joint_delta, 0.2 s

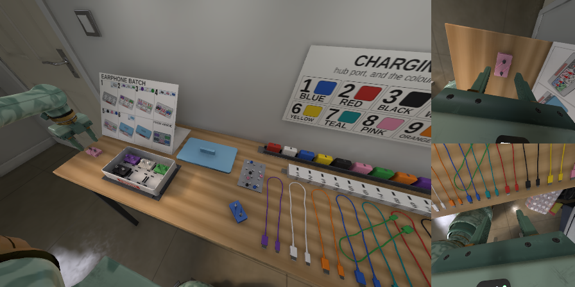R joints 121 108 -95 135 139 -127 74, 305 -439 931, 1 0 -100, 0 -100 0, 56. L joints 108 78 -114 51 130 -90 84, 426 701 821, 0 0 -100, 100 -7 0, 52. Torso joints 222. Base. Camera 195 28 1258, 67 24 -70, 34 -94 0

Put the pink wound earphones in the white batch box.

R500500500500500500500500 L496499499500495509498500 B500500500
